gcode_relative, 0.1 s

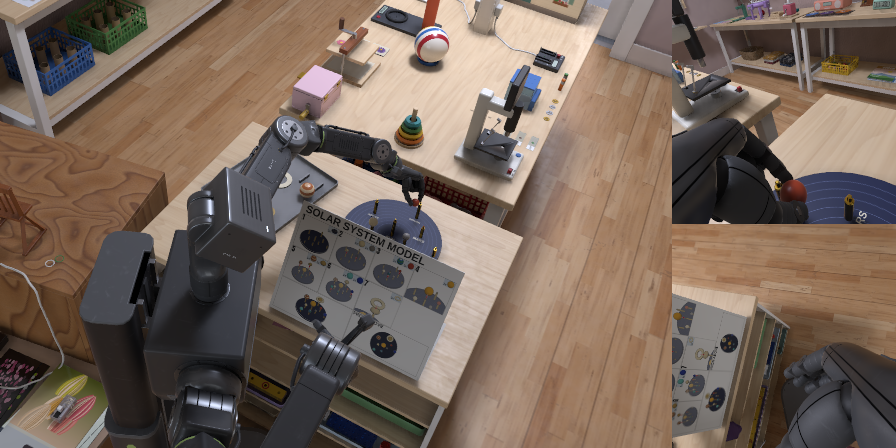R 271 -84 458, -30 83 -47, 54 -26 -80, 81, tips 13 -10 103, 18 89 104, 3 90 105, -11 90 102, -24 88 86. L 506 621 116, 28 -39 -88, -82 -58 0, 8, tips 12 -25 105, 12 -55 106, 6 -37 56, -8 -35 49, -18 -34 45. Base. Camera 207 -700 1444, 5 67 -74, 99 4 10

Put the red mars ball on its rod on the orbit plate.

T2 G91 G1 X7.0 Y-8.8 Z-6.9 A0.0 B0.0 C0.0 S0.0
